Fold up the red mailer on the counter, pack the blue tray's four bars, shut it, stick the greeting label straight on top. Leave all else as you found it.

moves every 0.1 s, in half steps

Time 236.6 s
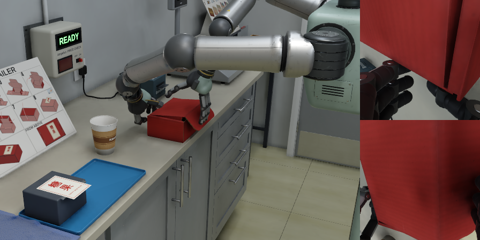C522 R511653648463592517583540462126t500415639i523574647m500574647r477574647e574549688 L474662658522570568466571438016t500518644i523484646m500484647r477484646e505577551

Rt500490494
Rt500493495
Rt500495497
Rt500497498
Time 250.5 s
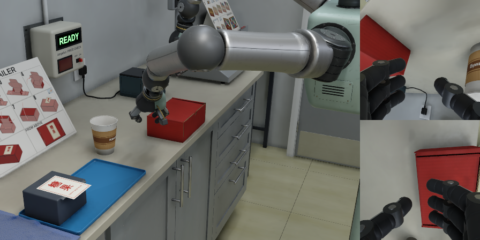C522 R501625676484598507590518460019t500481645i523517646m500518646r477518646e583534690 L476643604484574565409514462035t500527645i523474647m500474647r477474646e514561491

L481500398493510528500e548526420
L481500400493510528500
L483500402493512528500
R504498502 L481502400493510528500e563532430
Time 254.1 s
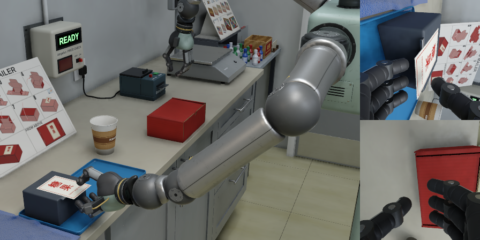C522 R501625676484598507590517460020t500480645i523518646m500518646r477518646e583534690 L443654507427534559474406522028t500523645i523478647m500478647r477478646e554578453

L485502513t500495500i500505500m500505500r500505500
L489502511t500497499i500501500m500501500r500501500
L493500507t500492497i500504499m500504499r500504499
Lt500499500i500501500m500501500r500499500
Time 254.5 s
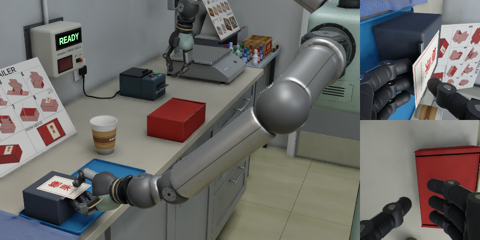C522 R501625676484598507590517460020t500480645i523518646m500518646r477518646e583534690 L440655509427534559474406522017t500517644i523482646m500482646r477482646e549578455

Lt500496499i500503499m500503499r500502499
Lt500502501i500500501m500500501r500500501
Lt500494501i500504501m500506501r500505501
Lt500486497m500511496
Lt500485496i500504500m500512495r500504500
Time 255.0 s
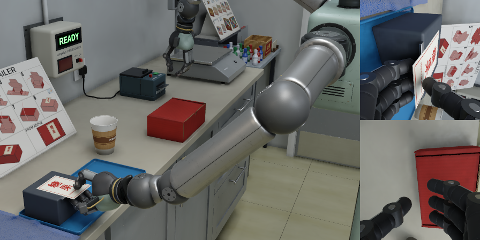C522 R501625676484598507590517460020t500480645i523518646m500518646r477518646e583534690 L440655509427534559474406522006t500512644i523485647m500488646r477485647e549578455

Lm500512495
Lt500490496m500511495
Lt500487495
hold
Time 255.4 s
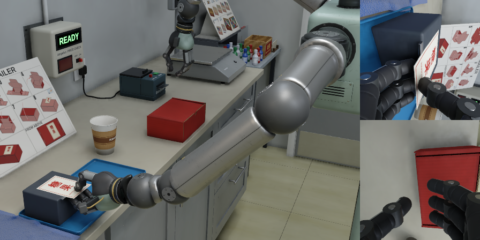C522 R501625676484598507590517460020t500480645i523518646m500518646r477518646e583534690 L440655509427534559474406522000t500505643i523487647m500491644r477487647e549578455

Lm500512494
hold
hold
L504488502498500498500t500490495
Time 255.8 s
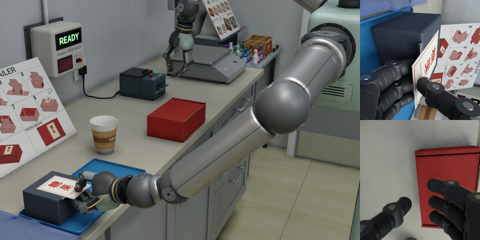C522 R501625676484598507590517460020t500480645i523518646m500518646r477518646e583534690 L440655509427534559474406521000t500504643i523487647m500491644r477487647e549578455

L502476502496500496500
L500464504495500493500
L495462506491500491500
L491456507491500489500i500505498
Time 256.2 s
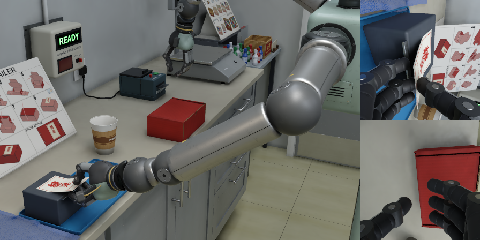C522 R501625676484598507590517460020t500480645i523518646m500518646r477518646e583534690 L439649510429542557467409526000t500504643i523476650m500491644r477487647e554578453

L489452509491500489500i500512496
L487448509491500491500i500519495m500512495
L489448507491500493500t500492496i500524494m500511495
L494448503492500495500i500524493
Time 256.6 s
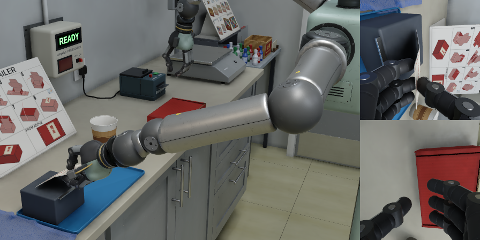C522 R501625676484598507590517460020t500480645i523518646m500518646r477518646e583534690 L435639512432550554461413531000t500504643i523489647m500491644r477487647e555577452

L502460502t500490495i500506498m500513494
R502500500 L505460507
L511464515502500502500
L523474536
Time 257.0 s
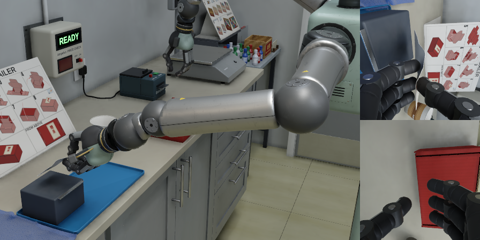C522 R501625676484598507590517460020t500480645i523518646m500518646r477518646e583534690 L437631514432550554461413531000t500504643i523491646m500491644r477487647e557576452

L535482557502500504500
L543492574
L546498583502500502500
L548500587504502502500
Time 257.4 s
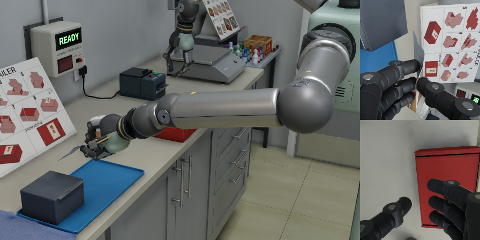C522 R501625676484598507590517460020t500480645i523518646m500518646r477518646e583534690 L446630530431548554463412530000t500504643i523491646m500491644r477487647e558576451

L548500589
L546500587502500502500
L546500587502500504500
L548500587
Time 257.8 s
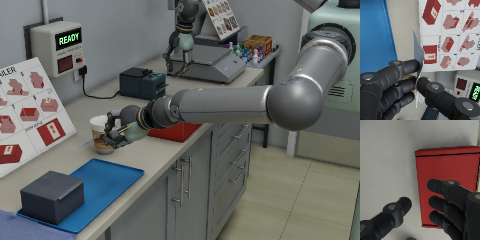C522 R501625676484598507590517460020t500480645i523518646m500518646r477518646e583534690 L455631549431546555464411529000t500504643i523491646m500491644r477487647e554576453

L548498587502500502500
L548498587502500502500
L548500587502500504500
L546500587
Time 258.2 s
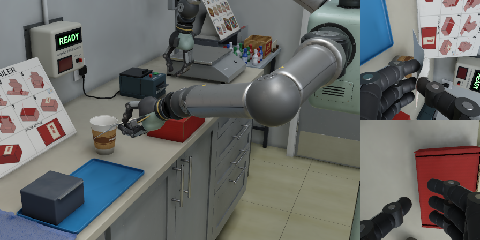C522 R501625676484598507590517460020t500480645i523518646m500518646r477518646e583534690 L466631568430544556466410528000t500504643i523491646m500491644r477487647e545576458

L548500587502500502500e434502544
L546498587502500502500e429496552
L546498587502500504500
L546500587502500504500
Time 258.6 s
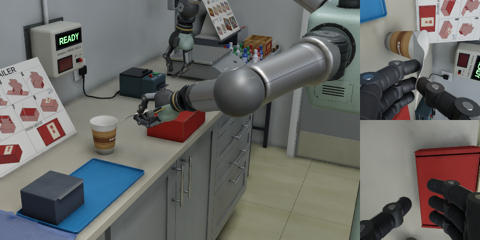C522 R501625676484598507590517460020t500480645i523518646m500518646r477518646e583534690 L475631587429542556467409527000t500504643i523491646m500491644r477487647e530576468

L548500587
L548500587502500502500
L548500587502500504500e437514593
L548500587502500504500e440516601
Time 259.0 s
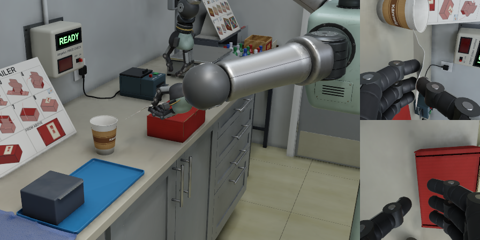C522 R501625676484598507590517460020t500480645i523518646m500518646r477518646e583534690 L485632607428540557469408525000t500504643i523491646m500491644r477487647e516579486

L546500587502500504500e448518606
L546500587502500504500e458516611
L548500587e463514611
L548500585502500502500e472514608
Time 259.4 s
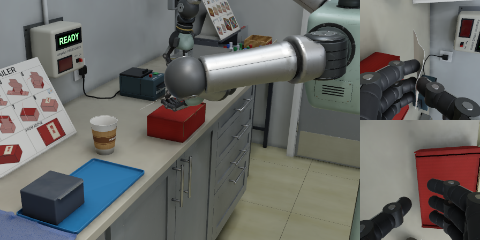C522 R501625676484598507590517460020t500480645i523518646m500518646r477518646e583534690 L495632626427538557470408524000t500504643i523491646m500491644r477487647e506582510

L548500587504500504500e486522611
L548502585e492534604
L546502585502500502500e503538597
L546500585e509536597
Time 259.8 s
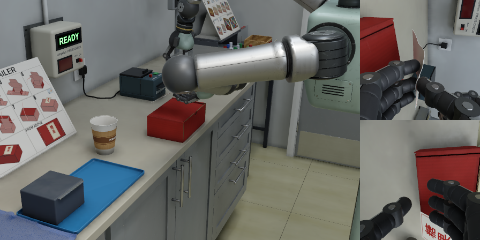C522 R501625676484598507590517460020t500480645i523518646m500518646r477518646e583534690 L505632645426536557472407523000t500504643i523491646m500491644r477487647e504587534

L545502581502502504500e514530590
L540510570e515522580
L533514557502500502500e516518568
L521526534
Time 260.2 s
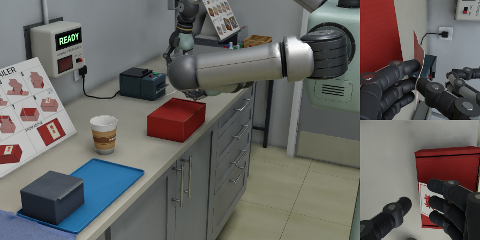C522 R501625676484598507590517460020t500480645i523518646m500518646r477518646e583534690 L513636660426534558473406522000t500504643i523491646m500491644r477487647e507592553

L512534519
L505540507
L502542498
L500526496
